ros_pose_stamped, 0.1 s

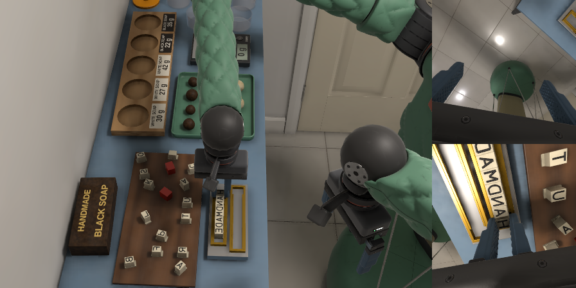R 696 -61 40, 0 0 -100, 92 -39 0, 17. L 595 241 250, 0 0 -100, 0 -100 0, 110. Camera 974 611 1038, -24 -61 -76, -93 36 1
right_pose: {position: {x: 0.6957, y: -0.0609, z: 0.0397}, orientation: {x: 0.834, y: 0.552, z: 0.000, w: 0.001}}
right_gripper: {position: 0.0169}
left_pose: {position: {x: 0.5946, y: 0.2413, z: 0.2504}, orientation: {x: -1.000, y: 0.000, z: 0.001, w: 0.000}}
left_gripper: {position: 0.1100}

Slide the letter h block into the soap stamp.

right_pose: {position: {x: 0.6984, y: -0.0554, z: 0.0393}, orientation: {x: 0.834, y: 0.552, z: 0.000, w: 0.001}}
right_gripper: {position: 0.0000}
left_pose: {position: {x: 0.5947, y: 0.2416, z: 0.2503}, orientation: {x: -1.000, y: 0.000, z: 0.001, w: 0.001}}
